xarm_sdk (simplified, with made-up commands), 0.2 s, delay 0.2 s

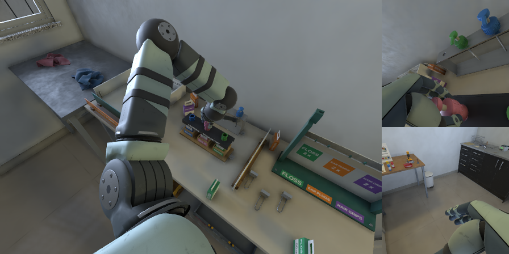R 468 -372 1325, 64 -26 -73, -57 -79 -21, 81, tips 13 -10 103, 18 89 104, 3 90 105, -11 90 102. L 417 439 957, -3 1 -100, -45 -89 0, 24, tips 13 -20 104, 17 -56 105, 3 -57 105, -10 -52 102. Base. Head 58 50. Camera 95 67 1515, 34 54 -77, 85 -53 0
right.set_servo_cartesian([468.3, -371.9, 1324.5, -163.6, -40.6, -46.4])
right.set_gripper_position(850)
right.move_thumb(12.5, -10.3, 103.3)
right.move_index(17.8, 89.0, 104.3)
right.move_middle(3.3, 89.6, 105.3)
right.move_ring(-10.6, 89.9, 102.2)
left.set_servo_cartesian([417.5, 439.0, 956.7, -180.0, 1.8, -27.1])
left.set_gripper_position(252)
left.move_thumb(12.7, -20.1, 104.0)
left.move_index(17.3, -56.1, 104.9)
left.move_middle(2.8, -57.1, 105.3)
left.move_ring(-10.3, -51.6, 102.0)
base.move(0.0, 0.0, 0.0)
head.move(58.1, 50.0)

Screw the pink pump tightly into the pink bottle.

right.set_servo_cartesian([468.0, -372.0, 1324.6, -163.5, -40.6, -46.5])
left.set_servo_cartesian([418.0, 438.9, 948.4, -180.0, 1.8, -27.1])
left.set_gripper_position(90)
left.move_thumb(12.9, -33.8, 100.2)
left.move_index(16.9, -49.2, 103.1)
left.move_middle(3.3, -51.1, 103.3)
left.move_ring(-10.3, -51.5, 102.0)
base.move(0.0, -0.1, 0.0)
